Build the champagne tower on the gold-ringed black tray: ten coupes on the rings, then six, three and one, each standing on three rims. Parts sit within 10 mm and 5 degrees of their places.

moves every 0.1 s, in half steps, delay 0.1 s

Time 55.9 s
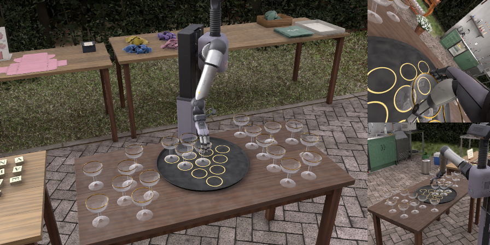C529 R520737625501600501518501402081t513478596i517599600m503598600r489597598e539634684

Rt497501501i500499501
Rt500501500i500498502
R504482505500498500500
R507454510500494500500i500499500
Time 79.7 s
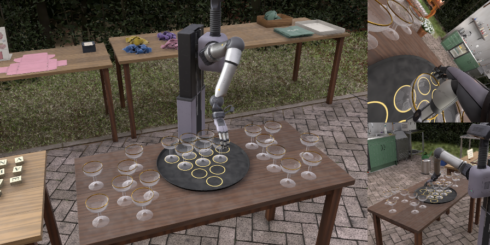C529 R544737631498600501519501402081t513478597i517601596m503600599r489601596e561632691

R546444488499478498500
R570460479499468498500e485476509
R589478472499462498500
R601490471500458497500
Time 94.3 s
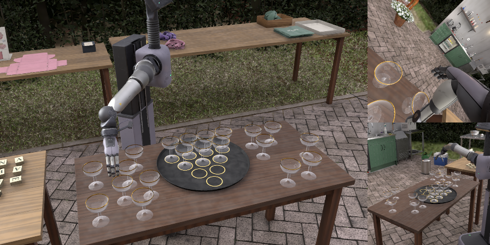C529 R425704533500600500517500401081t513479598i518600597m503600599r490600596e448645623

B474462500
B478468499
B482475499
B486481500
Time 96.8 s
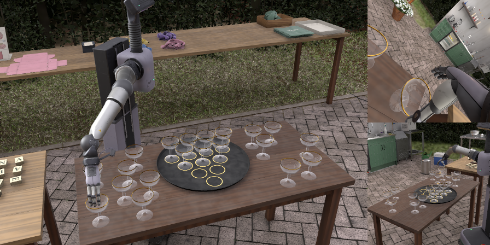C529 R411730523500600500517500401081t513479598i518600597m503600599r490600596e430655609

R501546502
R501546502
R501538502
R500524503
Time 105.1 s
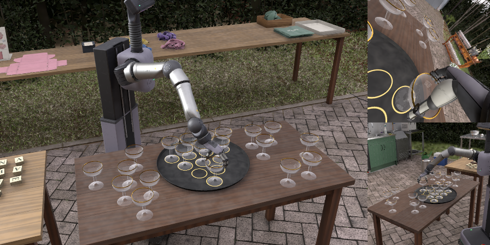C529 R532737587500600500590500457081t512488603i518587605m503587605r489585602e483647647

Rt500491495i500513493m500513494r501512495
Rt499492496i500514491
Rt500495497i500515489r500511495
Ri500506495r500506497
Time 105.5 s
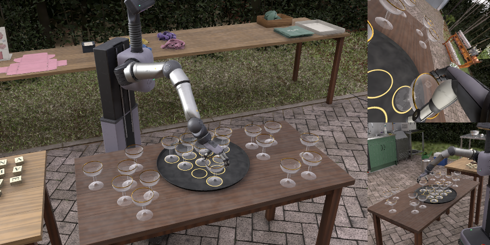C529 R532738587500600500590500457081t512480598i518599600m503599600r490596598e483648647

R498492501i500500499
R493468498i500497503
R484442492500502500500i500497502
R457438473500504500500t500499500
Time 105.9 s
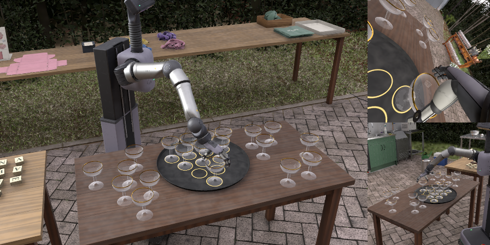C529 R531737587500600500590500457081t512480597i518601597m503601599r490600596e483647647

R429452454500508500500e471458475
R402472434500512500500e460468455
R389486424500514500500
R382494419500514500500
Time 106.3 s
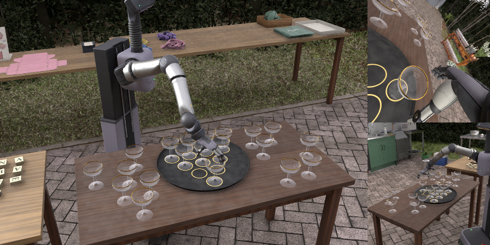C529 R520728579500600500588500453081t512479597i518600598m503601599r490601596e477639642

R380498418500514500500
R378498417500516500500
R378498417500516500500
R378496417500516500500
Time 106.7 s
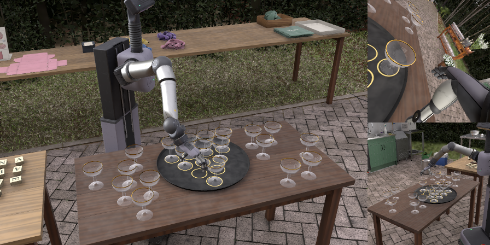C529 R503728567500600500585500447081t512479597i518600598m503601599r490601596e472639635

R377498418500514500500
R377498418498514501500
R377498418498514501500
R378498417498514501500
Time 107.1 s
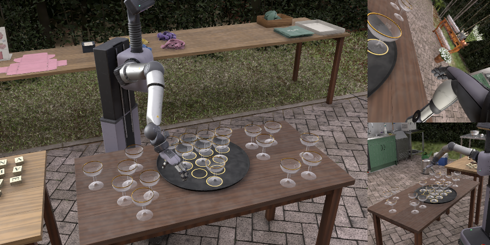C529 R481728551500600501579500439081t512479597i518600598m503601599r490601596e460643623

R380498418500512500500
R388498422500512500500
R400498433500510500500
R432496457
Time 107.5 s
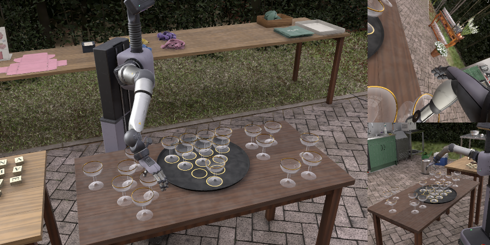C529 R464728539500600501575500434081t512479597i518600598m503601599r490601596e452648617

R464496480
hold
hold
hold
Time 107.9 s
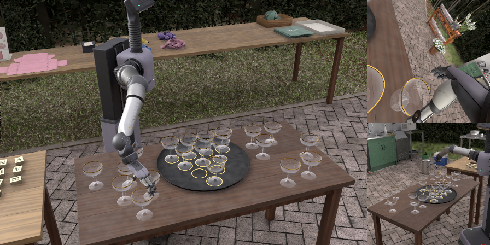C529 R455728534500600501573500432081t512479597i518600598m503601599r490601596e446652614

hold
hold
R500510500
R501524502
R498540501
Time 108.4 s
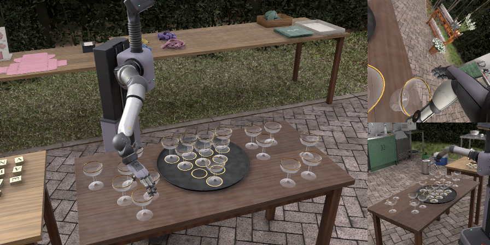C529 R455729533500600501573500432081t512479597i518600598m503601599r490601596e446653613

R500548503
R498546501
R500538503
R500524503
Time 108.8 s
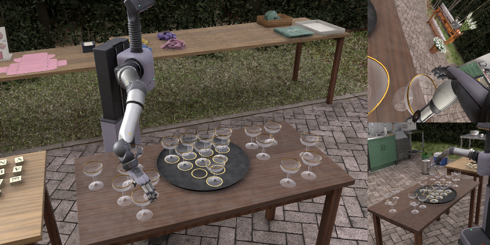C529 R455737533500600501573501432081t512479597i518600598m503601599r490601596e445659612

hold
hold
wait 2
Rt501507504i500493505m500491505r500492505
Rt501512506i500489507m500487506r500488506
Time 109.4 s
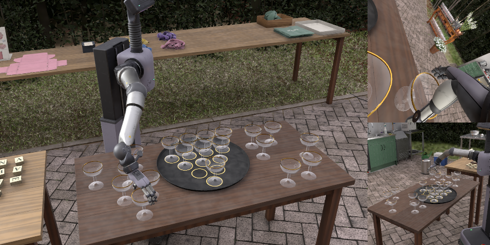C529 R455739533500600501573500432081t512479597i518600598m503601599r490601596e445660612

Ri500488506m500487505r500488505
Rt500507503i500485504m500488502r500488502
Rt500492496i500488502m500490501r500489501
R501498502i500504499m500492501r500487500
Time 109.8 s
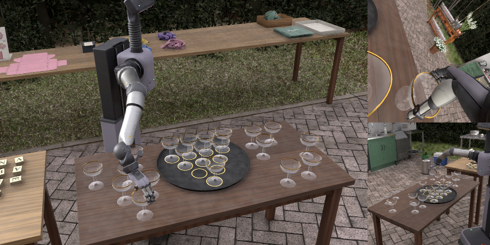C529 R455739533500600501573500432081t513487602i518586605m503586605r490585602e445660612

Rt500514504i500496502m500499501r500496500
Rt500527506i500488502m500497500
Rt500536506i499479502m500495500
Rt500531504m500492500r500492501
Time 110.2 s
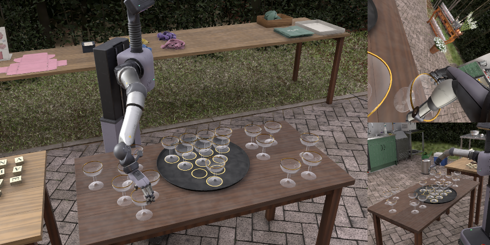C529 R455739533500600501573501432081t513488602i518583606m503583606r490581602e445660612

Rm500490500
R501500502497500500500i500486502
Rm501491500
hold
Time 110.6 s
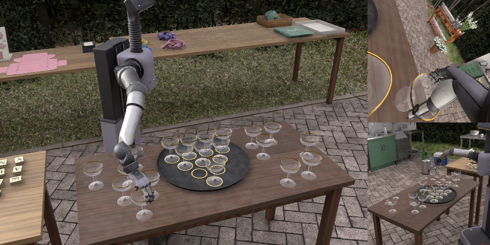C529 R455738533500600501573501432081t514488603i517581606m503582606r489580602e445660612

hold
R500500500
R500496500t499529504
R500476500
R501448502
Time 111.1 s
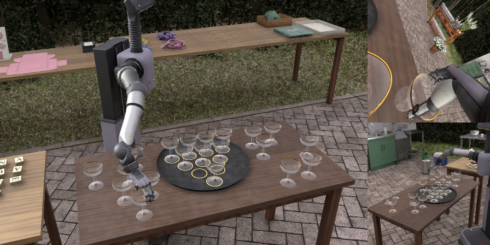C529 R455738533500600500573500432081t514488603i518581606m503582606r489580602e445660612

R500412503
R501382504e508422517
R501368504
R502368506t498528504r502493500
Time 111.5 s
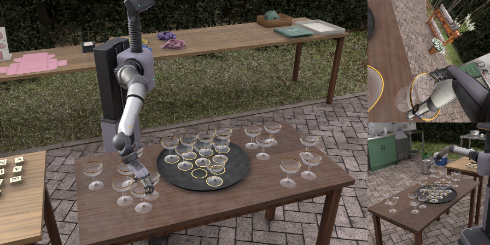C529 R456722533500600500574500432081t514488603i518581606m503582606r489580602e447648614

R507388515500496500500
R519412528500492500500
R540444552500482500500
R559468573500474500500
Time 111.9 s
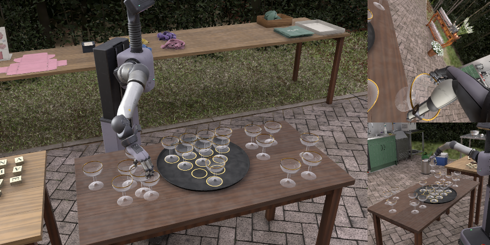C529 R458707537500600500576500435081t513488602i518581606m504582606r490580602e450638619

R575484594500468500500
R583492605500464500500
R587496610500460500500e538452556
R587498610500458500500
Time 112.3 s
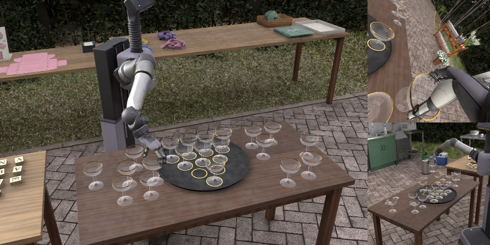C529 R471705552500600499587499451081t513488602i518581606m504582606r490580602e457630628

R587498610500456500500
R588496611500456500500
R588496611500454500500
R586500613501454502500t500527504i498486501m500491500
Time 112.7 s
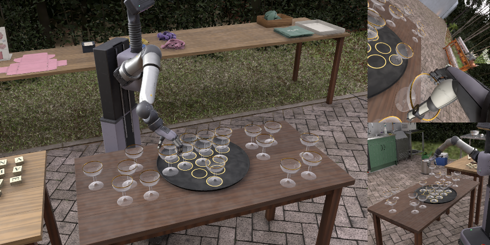C529 R485705570500600499597500474081t513488602i518581606m504582606r490580602e463624637

R584512610501454502500
R582526604500456500500
R577548597502458499500e528510524
R572566591502460499500e530522512
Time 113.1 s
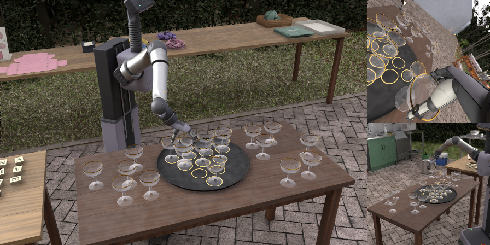C529 R498708585500600499600500496081t513487602i517580606m503582606r490580602e468623644

R567580587500462500500e532534506
R563586583500464500500
R554584570500470500500
R540574552500478500500
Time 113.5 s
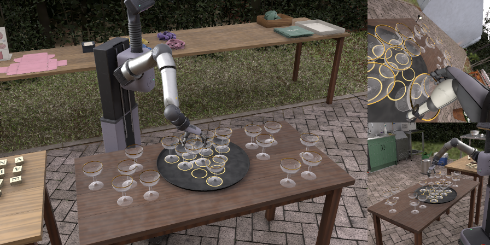C529 R510723600500600500598500519081t513487602i517580606m503582606r490580602e474629646

R522552531500486500500
R511526517
Rt498526504i500488501m500492500r501492501
hold
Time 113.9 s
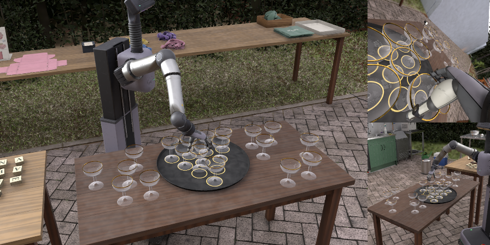C529 R513730603500600500597500525081t513487602i517580606m503582606r490580602e476633645

hold
hold
R500512503498500501500r501493500
R501526504498500504500
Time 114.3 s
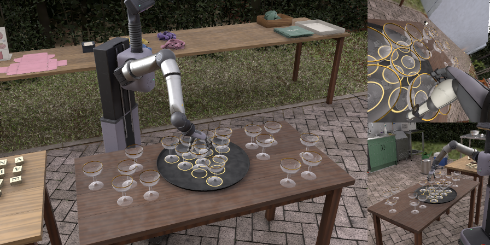C529 R513730603500600500597500525081t513487602i518580606m503582606r490580602e477634645

R502534503
R502532503
R500526503
R500518503
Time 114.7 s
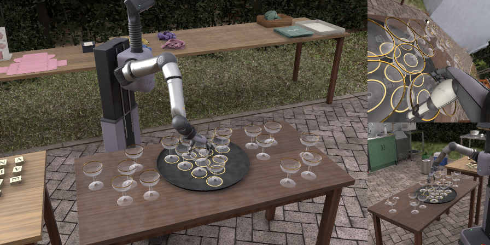C529 R513736604498600499597502525081t513487602i518580606m503582606r490580602e478638644

R500512503
R500506503
hold
hold
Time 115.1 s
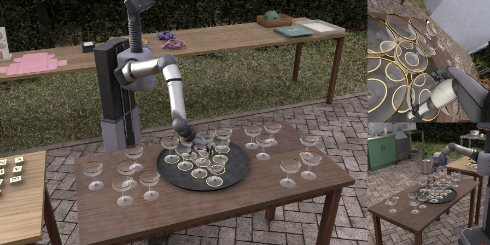C529 R513737604498600499597502525081t513487602i518580606m503582606r490580602e478639643

Rt499519504i499491502m500494501r500495501
R498502501t500506502i500497501m500498500r500498500
Rt500499500i500501500m500501500r500501500
Rt500498499i500501500m500502500r500502500
Rt500498498i500502500m500503500r500504500
Rt500496497i500503500m500504500r501504500
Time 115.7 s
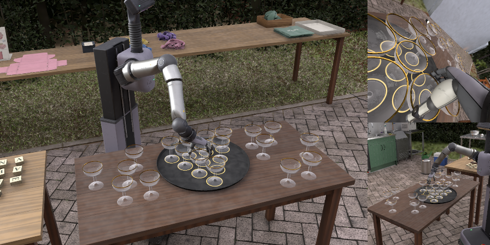C529 R513738604498600499597502525081t513484601i518584605m503584606r489582602e478639643

Rt500491494i500515493m500514494r500517494
R500498503t499492494i500518490
Rt500497498i500514491m500512494r500513494
Rt500502501i500506495
